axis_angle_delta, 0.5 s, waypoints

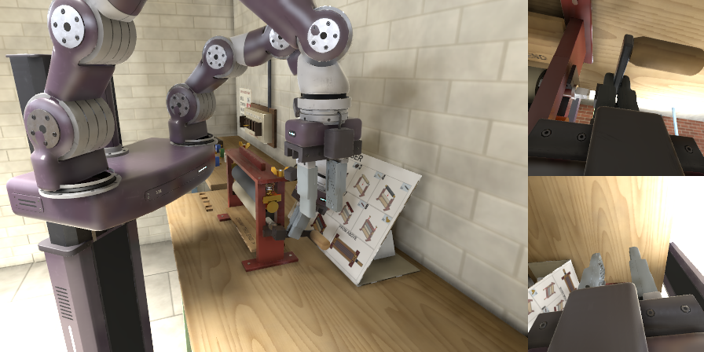R 481 -156 313, 2 0 -100, -72 -70 -1, 34. L 374 108 122, -35 -28 -89, 63 -78 -1, 7. Base. Camera 555 -605 499, -32 90 -30, 94 34 -1

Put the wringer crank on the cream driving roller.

right position: 0.0 0.0 0.0; rotation: -0.69 0.68 0.25 0.1
left position: -0.9 1.2 -0.1; rotation: -0.04 -0.34 -0.94 0.5; gripper: 0.0
base: -0.1 0.0 0.0
